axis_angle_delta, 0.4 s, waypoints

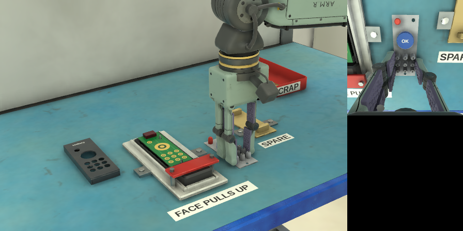R 621 126 902, 0 0 -100, -8 -100 0, 33. Camera 65 623 1319, 75 -50 -43, -57 -82 -5

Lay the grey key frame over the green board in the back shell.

position: 0.5 1.0 2.8; gripper: 2.9
